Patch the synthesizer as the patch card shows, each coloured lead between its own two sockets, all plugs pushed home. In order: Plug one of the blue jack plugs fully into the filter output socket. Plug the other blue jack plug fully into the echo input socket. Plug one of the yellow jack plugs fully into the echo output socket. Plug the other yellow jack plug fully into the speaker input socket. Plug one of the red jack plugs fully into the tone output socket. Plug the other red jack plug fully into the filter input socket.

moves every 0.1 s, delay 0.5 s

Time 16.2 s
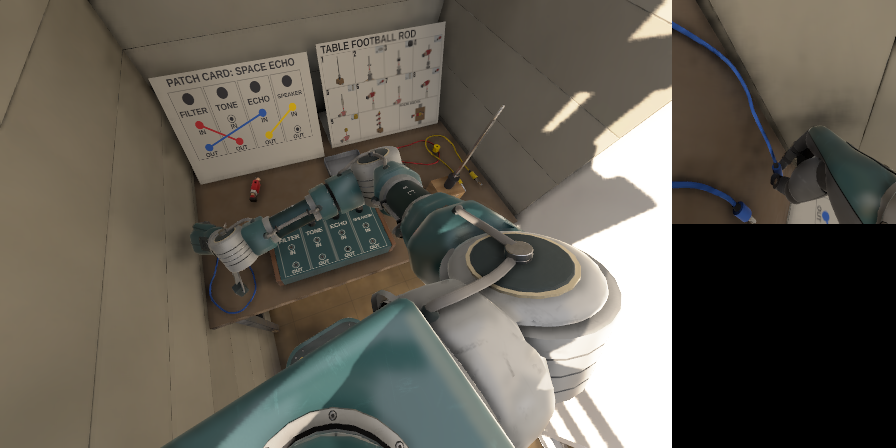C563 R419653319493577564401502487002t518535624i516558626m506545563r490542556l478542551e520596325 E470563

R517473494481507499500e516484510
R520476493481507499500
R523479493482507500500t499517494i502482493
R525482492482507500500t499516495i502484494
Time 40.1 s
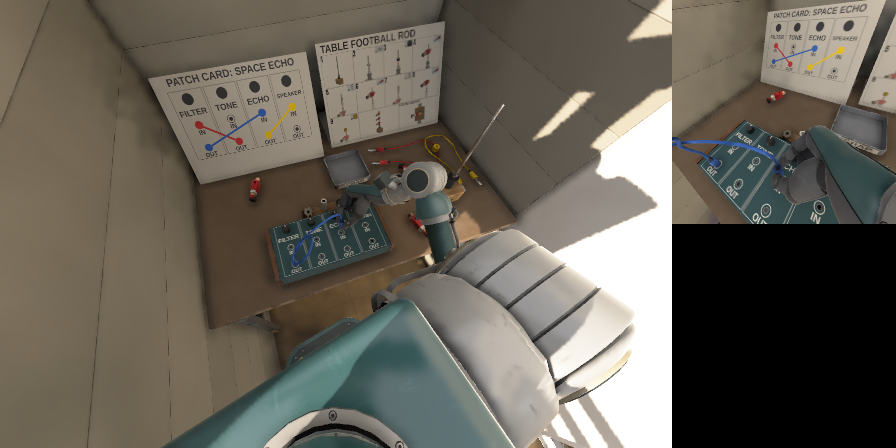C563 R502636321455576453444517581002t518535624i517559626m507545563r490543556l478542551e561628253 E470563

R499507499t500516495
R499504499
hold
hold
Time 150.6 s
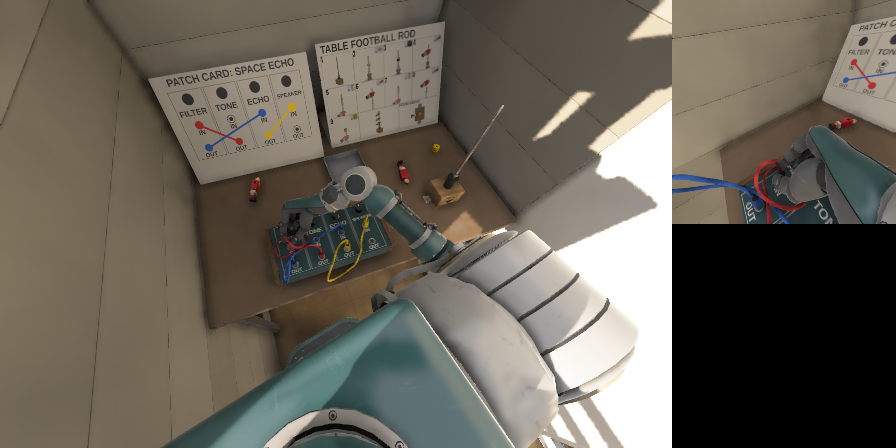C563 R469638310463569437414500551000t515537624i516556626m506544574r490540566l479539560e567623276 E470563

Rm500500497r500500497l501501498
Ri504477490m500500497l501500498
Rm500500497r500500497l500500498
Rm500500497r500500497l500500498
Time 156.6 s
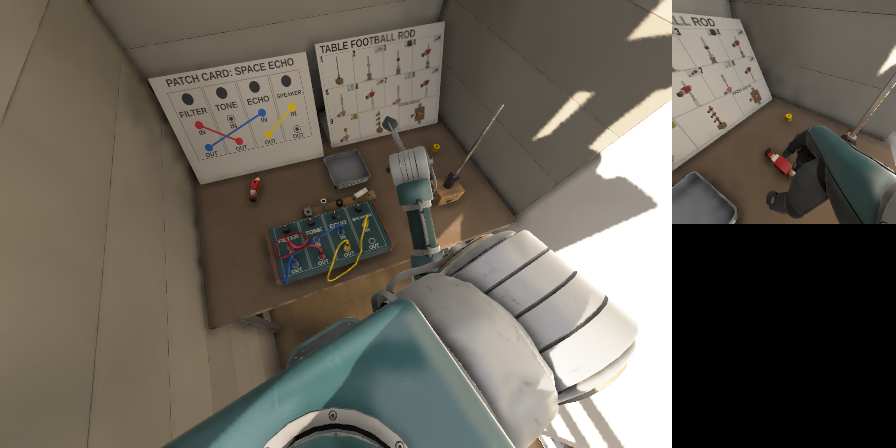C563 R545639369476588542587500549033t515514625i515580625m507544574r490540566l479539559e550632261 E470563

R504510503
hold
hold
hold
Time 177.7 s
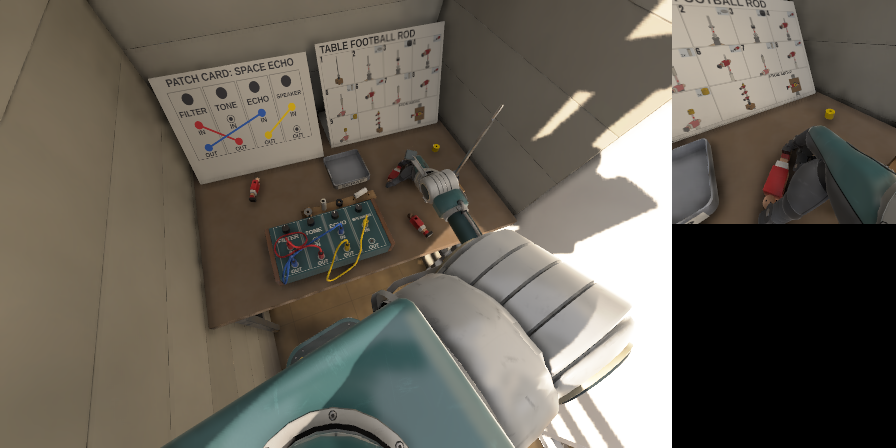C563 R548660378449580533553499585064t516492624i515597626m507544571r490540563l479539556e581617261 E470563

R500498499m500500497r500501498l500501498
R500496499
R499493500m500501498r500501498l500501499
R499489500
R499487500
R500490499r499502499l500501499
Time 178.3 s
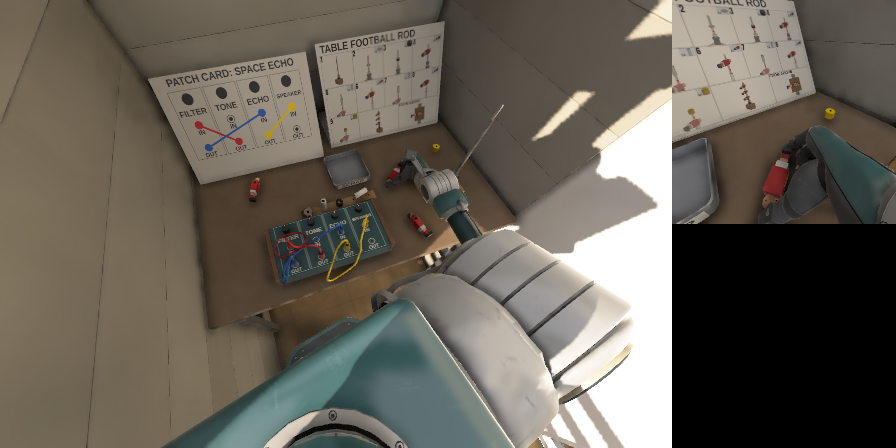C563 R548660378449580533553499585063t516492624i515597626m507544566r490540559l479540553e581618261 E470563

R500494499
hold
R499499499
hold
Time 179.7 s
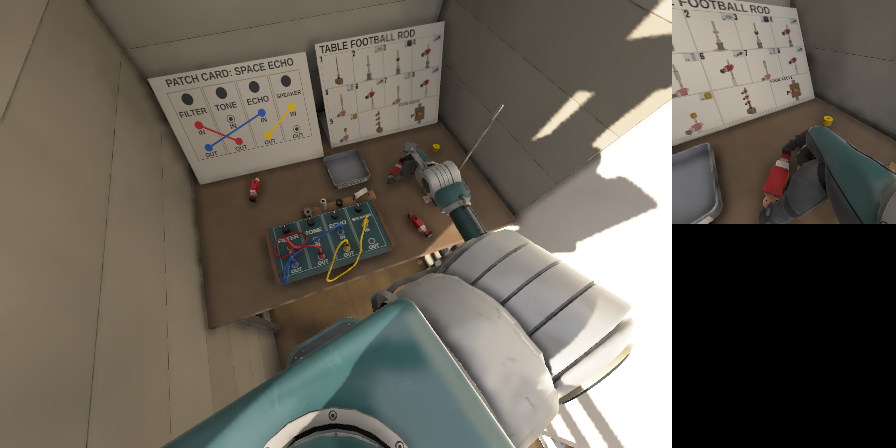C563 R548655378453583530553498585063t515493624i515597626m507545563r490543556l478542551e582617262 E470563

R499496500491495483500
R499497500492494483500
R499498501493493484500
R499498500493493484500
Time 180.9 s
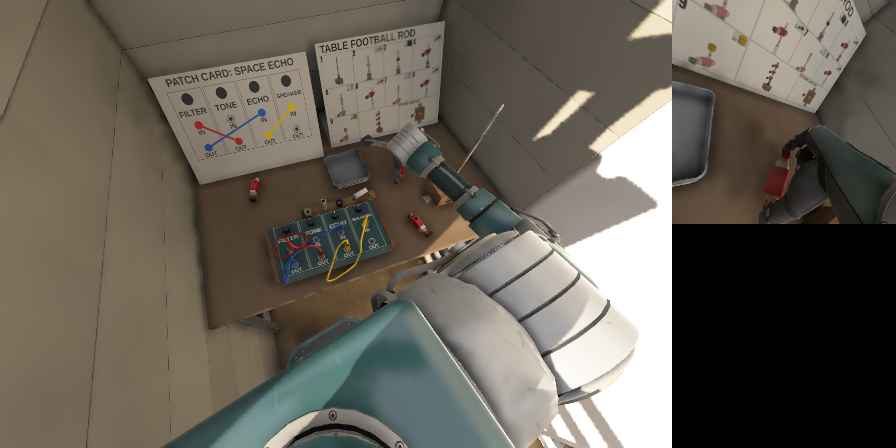C563 R550653379515599496531499595063t516493624i515598626m507545563r490543556l478542551e585606289 E470563

R500502499499489485500
R501503499499488485500
R501503498500488486500
R501504498501489487500
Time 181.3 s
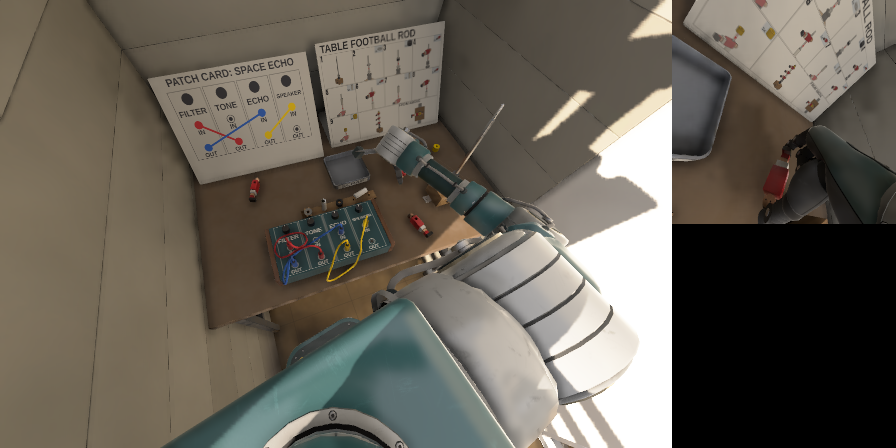C563 R551653379537593495518499598063t517493624i515598626m507545563r490543556l478542551e584604294 E470563

R501505498501491490500t499517502
R500506498501492493500
R500507499500495496500
R500508499500497498500
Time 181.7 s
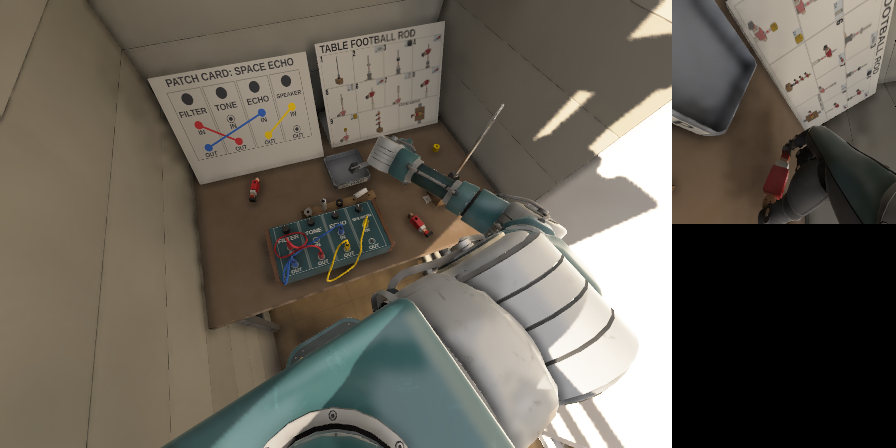C563 R553654379557582500501499600063t517493624i515598626m507545563r490543556l478542551e583602296 E470563

R500507499500498499500
R500506498
hold
hold
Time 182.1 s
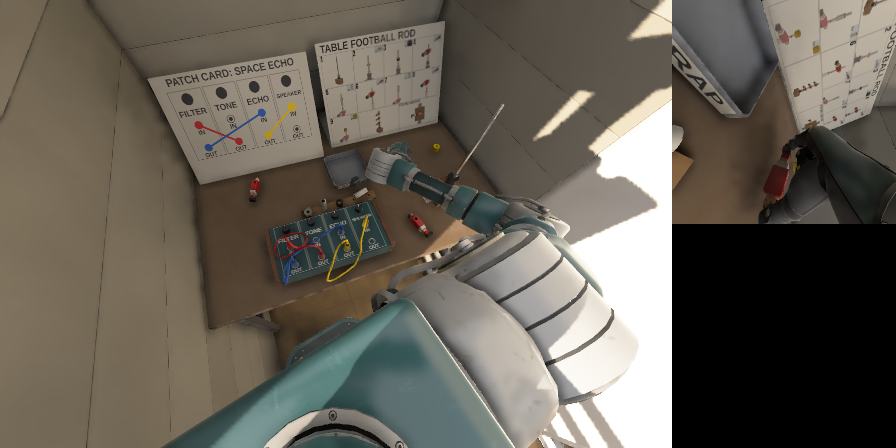C563 R553656379567574509488499599063t516493624i515598626m507545563r490543556l478542551e584602296 E470563

hold
Rt500509502i500496501
Rt501500500i500501500
Rt500499500
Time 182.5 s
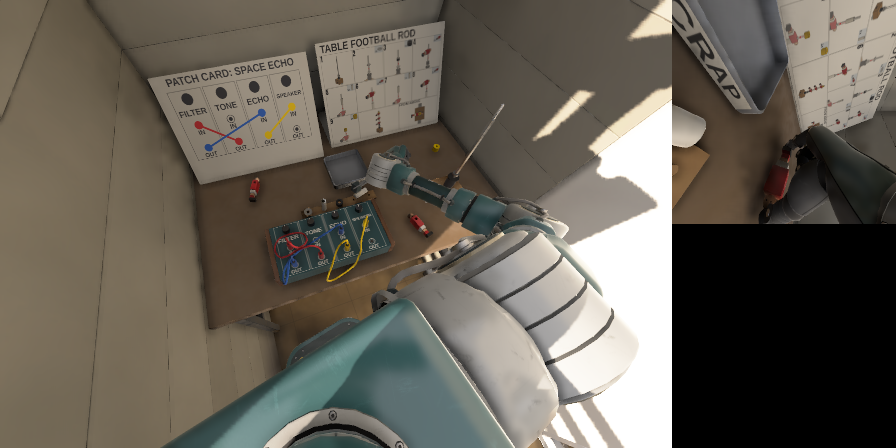C563 R554659379567573510486499599063t515493624i515598626m507545563r490543556l478542551e584602295 E470563

Rt500499500i500501500
Rt500499500i500502499
Rt500498500
Rt500497499i500502499m500500501
Rt500497499i500503499m500499505r500499502l500499501
Rt500499500i500504499m500498507r500498506l501498505
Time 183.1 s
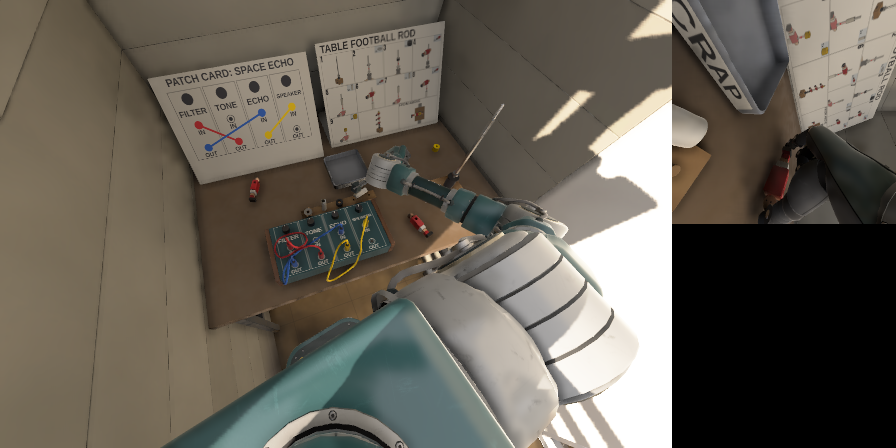C563 R554659379567573510486499599066t515491624i515599626m507545563r490543556l478542551e584602295 E470563

Rm500499507r500499504l501498504
Rm500500506r501497504l501499506
Ri500501500r501498504
Rl500500504
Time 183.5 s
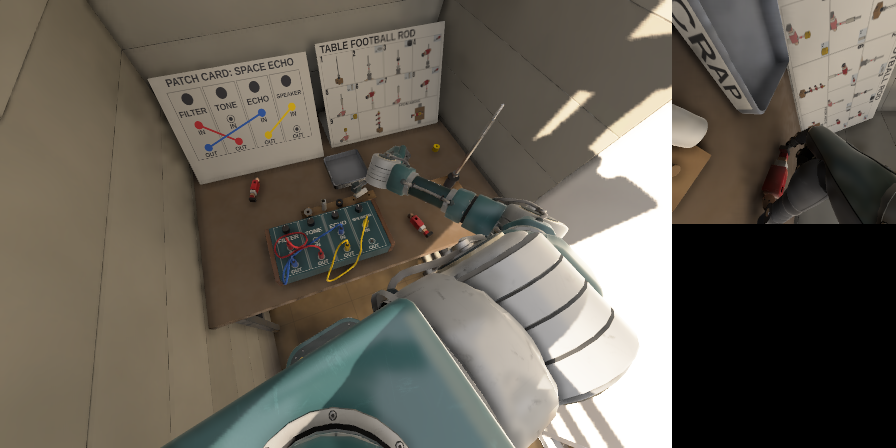C563 R554659379567573510486499599070t515488623i515601625m507545564r490543556l478542551e584602295 E470563

Rr500500502
Rr499501501
Rr499501501
Rr500501501
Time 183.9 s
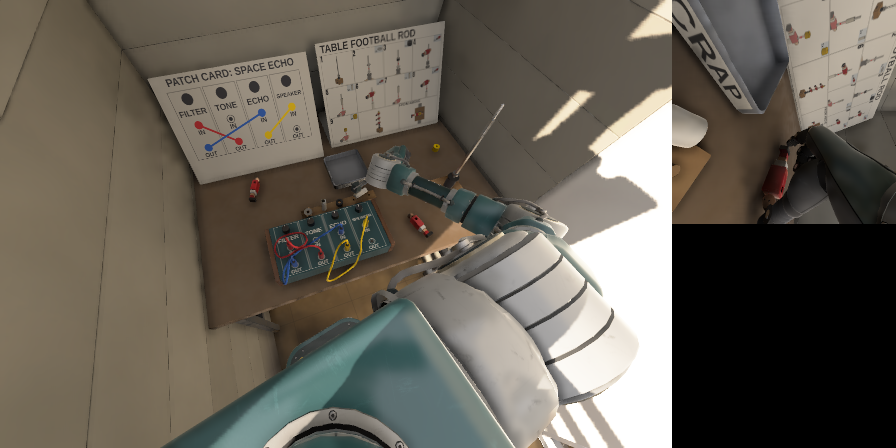C563 R554659379567573510486499599072t515487623i515605624m507543573r490540562l479539557e584602295 E470563

Rr500500501
Rr500500501
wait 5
R499496499
R498489499
R496482500501501501500
R496479501500502503500e503492506
R494474503500504505500e501492508
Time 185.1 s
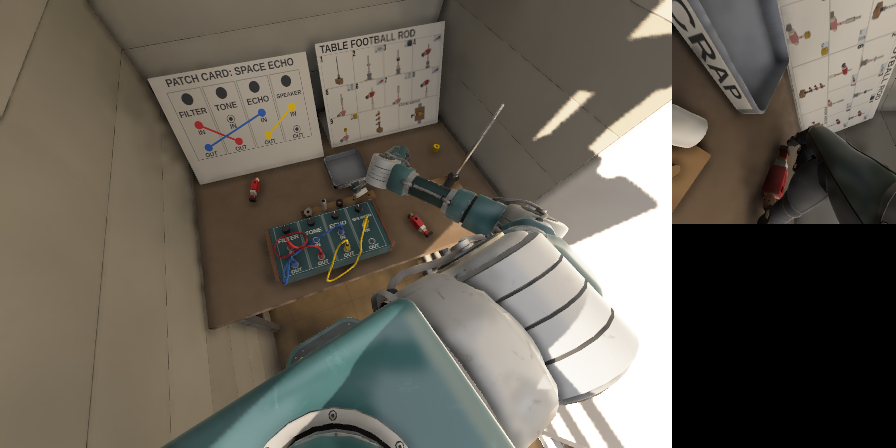C563 R554659379567573510486499599072t515487623i515606624m507543574r490540566l478540560e584602295 E470563

R491466506500507507500e497494511
R487463506500509510500t500506502i500495502
R486463506500509513500t500511502i500489502
R486466503500508515500t500511501i500489501
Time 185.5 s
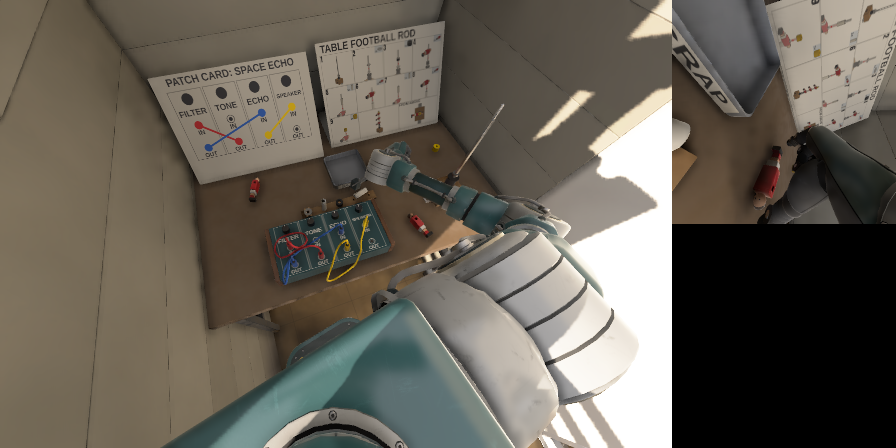C563 R552654379567574510487498599072t515487623i515605624m507543574r490540566l478540560e584601296 E470563

R485469500501506516500t500511500i500488500
R485472497502503516500t500509500i500490500
R485475494502501516500t500511500i500489500
R486479492502500516500t500511500i500489500
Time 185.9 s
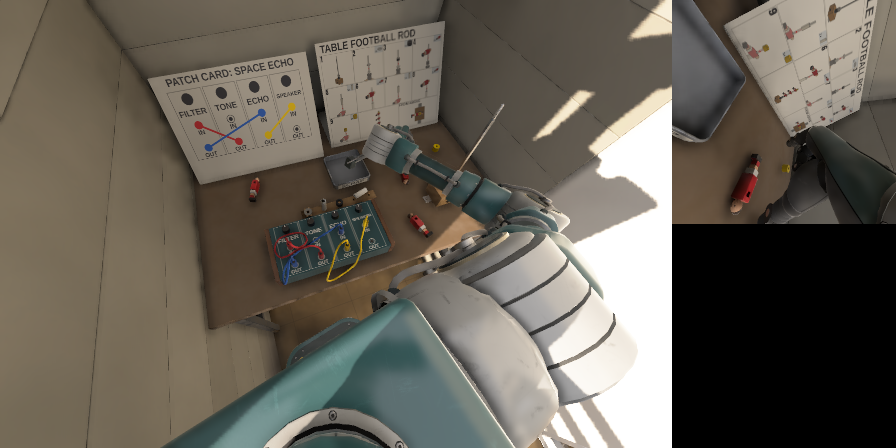C563 R548642381558581504497498600068t515490624i515602625m507543574r490540566l478540560e584599300 E470563

R486482490503498517500t500510500i500489500
R487486489503496516500t500509500i500488500
R488489488502495516500t500509500i500493500
R489494488501494516500t500509500i500494500
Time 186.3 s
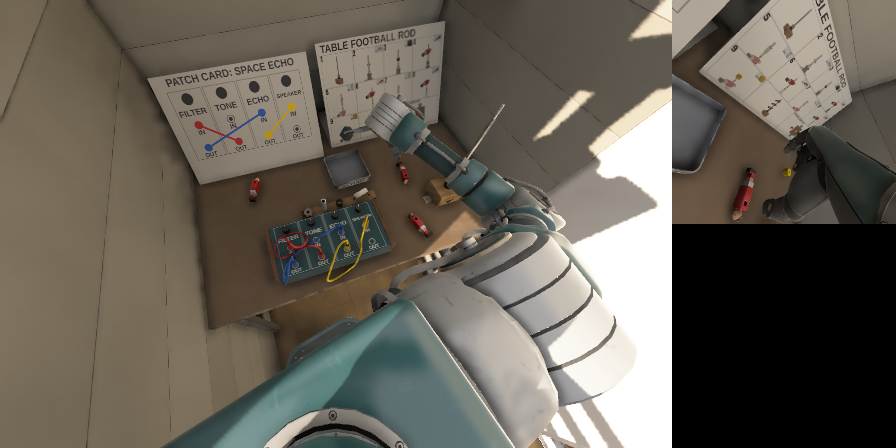C563 R542630382539592502505496600045t515505625i515587626m507543574r490540566l478540560e582599301 E470563

R489497487501493515500t500500499i500496499
R490500487502492515500t500504499i501491498m500500499r500500499l501500499e511504477
R491503487501491514500t500504500i500499500m500500501r500501500l501499500e510504475
R492506487501490514500t500504500i500498500m499500500r500501500
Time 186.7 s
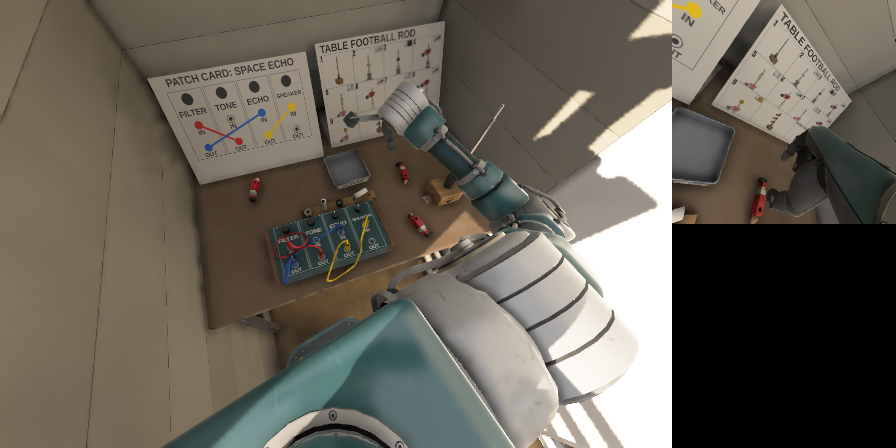C563 R535624378517598506502493600026t515517625i515572626m507543574r490540566l478540560e585599297 E470563

R492509488500489513500t500508499i500494499m500500498r500500498l500500498
R493512488500489513500t499500500i500501500m500500501r500499500l500501500
R494514488500488513500t499500501m500500501r500500501l500500501
R494516488499488512500t500498501i499505501l500500501
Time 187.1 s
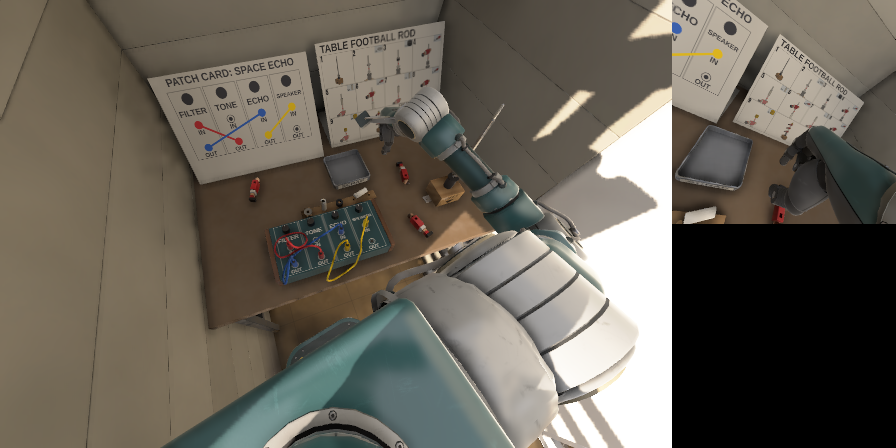C563 R530623374494599508494491599016t515523624i516565624m507543573r490540566l479540559e589601289 E470563

R494518489498488512500
R494519489498487512500
R494520489498487511500
R494520489498487510500
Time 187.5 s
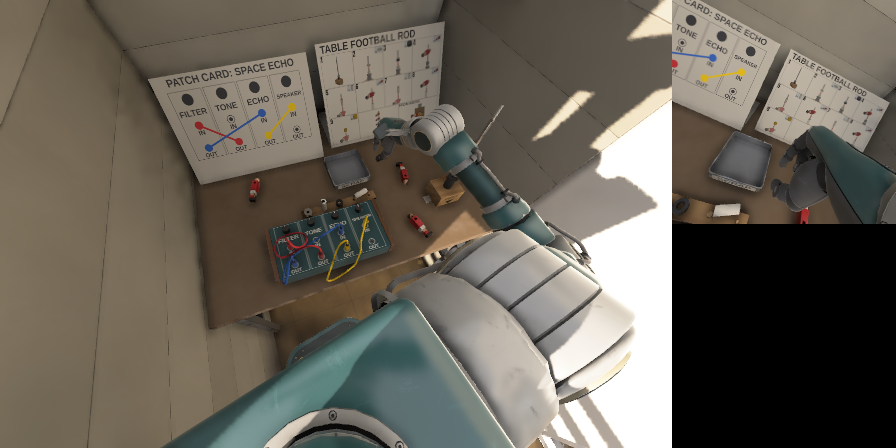C563 R526627369475597506481489597011t515528624i516564625m507543573r490540565l479539559e591604280 E470563

R494521490498487510500
R495521492497487510500
R495520493497488508500
R495517494498490507500
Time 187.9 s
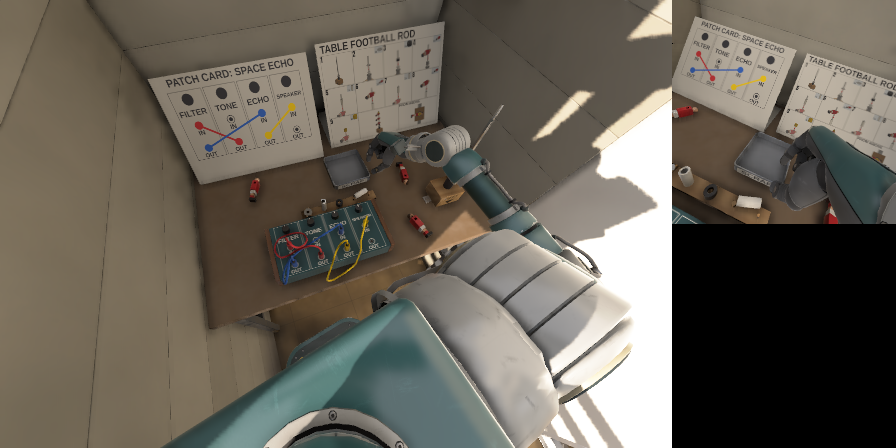C563 R523634365459591498466486593014t515527625i515567625m506543574r490540566l479539560e593604273 E470563

R495514495499492505500
R496508497499494503500
R497503498
hold
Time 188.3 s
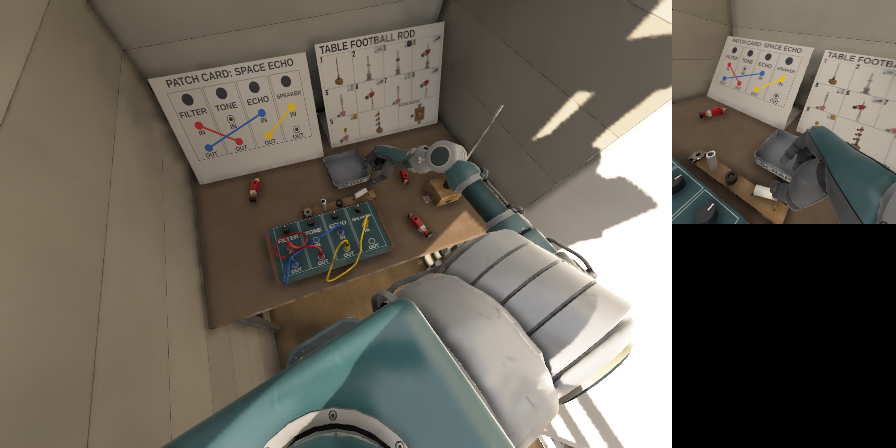C563 R521643361448584486452484586014t515527625i515567625m506543574r490540566l479539560e592606272 E470563

hold
hold
R500506499
R499512499499500499500
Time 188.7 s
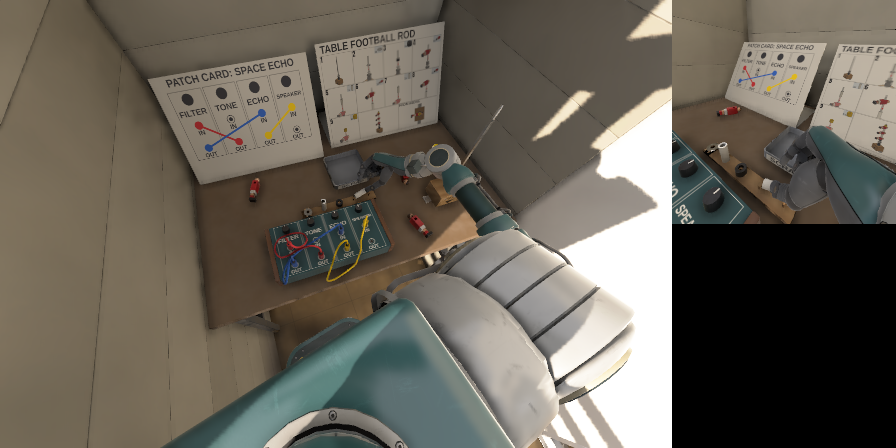C563 R519648360444581479445483581014t515527625i515567625m506543574r490540566l479539560e588609274 E470563

R499515499498500499500
R499513500498500498500
R499512499
R499510499
R500508499
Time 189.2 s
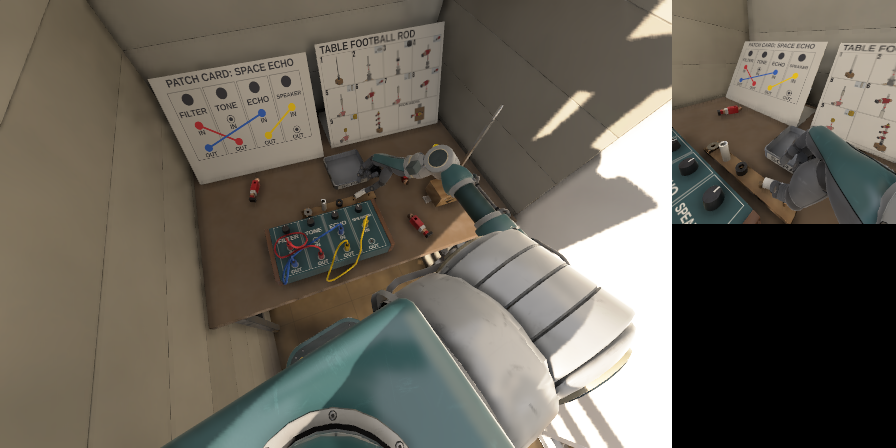C563 R519650360445581479444483581014t515527625i515567625m506543574r490540566l479539559e588609274 E470563

R500507499
hold
hold
hold
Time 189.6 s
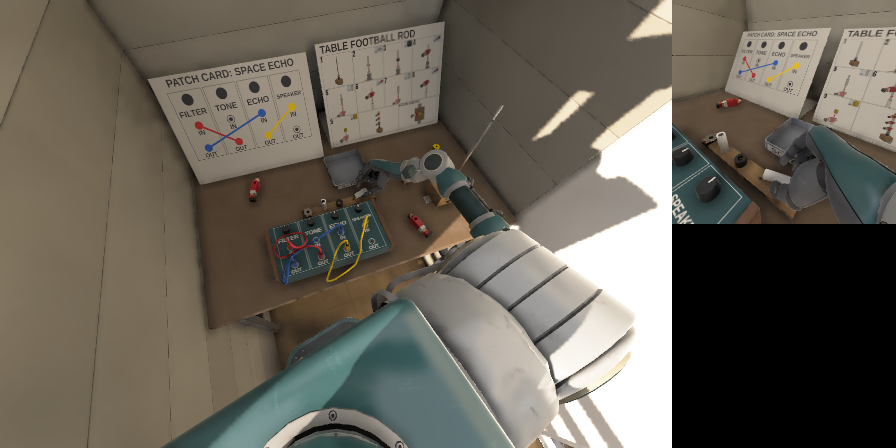C563 R519655359446581477444486582014t515527625i515567625m506543574r490540566l479539559e586611275 E470563

Rt499507500i500495500
hold
Rt499507500i500495500
Rt500506500i501495500
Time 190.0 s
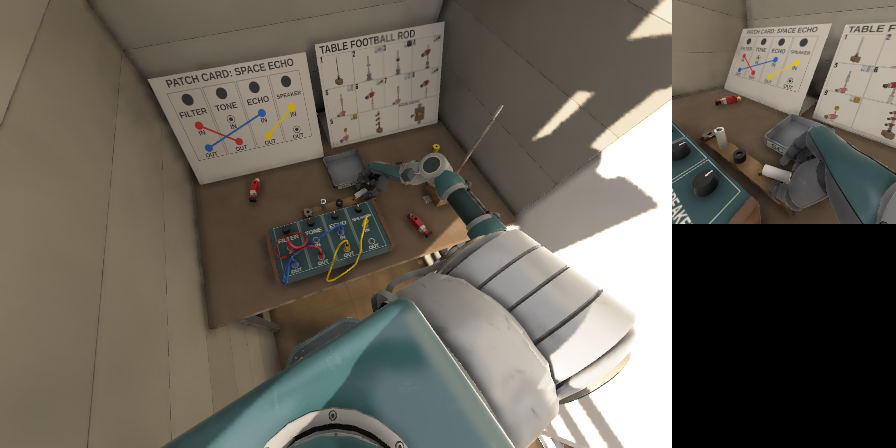C563 R519657360446581477444486582013t516527625i515567625m506543574r490540566l479539559e585612275 E470563

Rt500505500i501495500
Rt499502499i500498499
Rt500507497i501493497m500500499r500500499l500500499
Rt501513495i502488496m500500497r500500497l500500497
Rt502517494i503485495l501500497
